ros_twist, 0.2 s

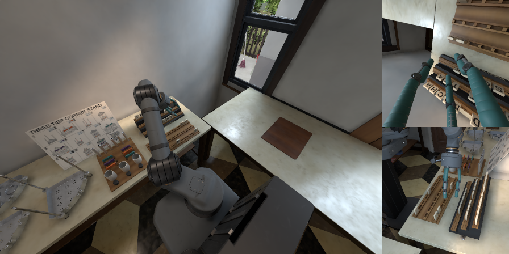R 642 -269 156, 3 -55 -83, -80 48 -35, 64. Base. Camera -1 119 821, 49 -42 -76, -65 -76 0

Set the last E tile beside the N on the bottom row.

twist: {linear: {x: -0.083, y: -0.022, z: 0.040}, angular: {x: 0.34, y: -0.17, z: -0.14}}
gripper: {position: 0.100}
cmd_vel: {linear: {x: 0.000, y: 0.000}, angular: {z: 0.00}}
